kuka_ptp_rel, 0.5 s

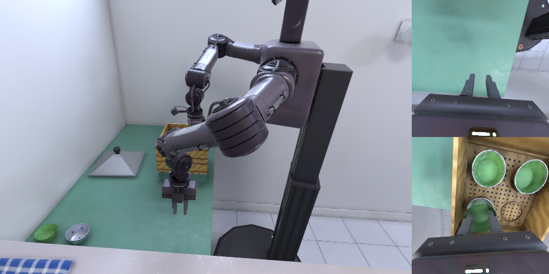R joints 98 2 -109 98 -71 5 156, 385 54 209, 1 -1 -100, 49 -87 1, 34. L joints 88 84 -123 117 -58 -16 44, 315 370 105, 0 0 -100, -97 -26 0, 25. Torso joints 850. Base. Camera 65 900 715, 26 -84 -47, -95 -32 3

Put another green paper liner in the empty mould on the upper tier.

R: PTP_REL {A1 -1.82, A2 -0.94, A3 -1.63, A4 -1.08, A5 0.92, A6 -2.08, A7 -0.16}
R: GRIP(36.1)
L: PTP_REL {A1 0.06, A2 0.05, A3 -0.03, A4 -0.04, A5 -0.01, A6 0.06, A7 -0.07}
